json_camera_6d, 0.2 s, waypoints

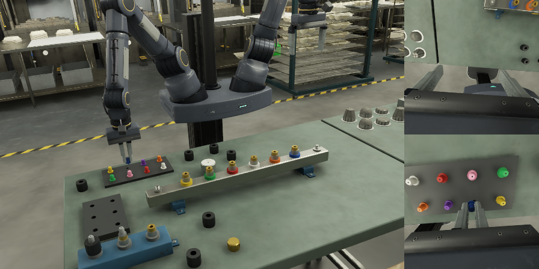R -266 84 1225, 7 91 41, -94 20 -29, 12. L 370 -303 1216, 7 91 41, -94 20 -29, 110. Base. Camera 1437, -7 -91 -41
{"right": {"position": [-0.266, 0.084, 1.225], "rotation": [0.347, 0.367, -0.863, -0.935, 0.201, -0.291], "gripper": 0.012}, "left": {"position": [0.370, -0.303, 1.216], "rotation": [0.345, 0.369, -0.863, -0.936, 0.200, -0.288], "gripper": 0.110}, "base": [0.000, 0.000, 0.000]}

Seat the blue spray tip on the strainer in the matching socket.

{"right": {"position": [-0.189, 0.047, 1.197], "rotation": [0.345, 0.368, -0.863, -0.936, 0.199, -0.289], "gripper": 0.007}, "left": {"position": [0.370, -0.302, 1.216], "rotation": [0.345, 0.368, -0.863, -0.936, 0.199, -0.289], "gripper": 0.110}, "base": [0.000, 0.000, 0.000]}
